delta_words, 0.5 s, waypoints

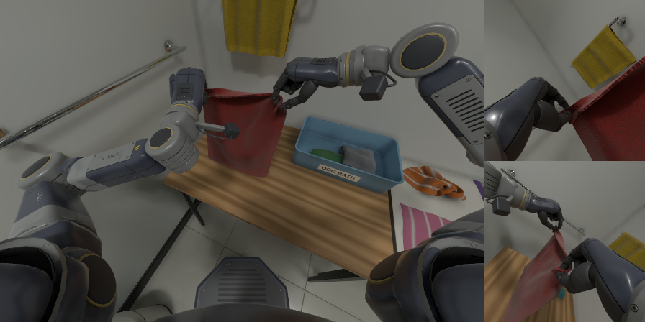R 96 231 364, -36 91 21, -78 -42 45, 0, tips 17 39 122, 17 56 124, 7 45 63, -10 43 56, -22 42 51. L -105 231 426, 0 54 84, 0 84 -54, 0, tips 14 -40 123, 17 -57 125, 7 -45 63, -10 -43 56, -22 -42 51. Base. Head 0 52. Camera 617, 0 79 61, 100 0 0

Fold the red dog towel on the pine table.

R right 0 open 1t499505498i501495498m500500500r500500500l500500500 L right 0t502493498i501509497m500500500r500500500l500500500 B500500500
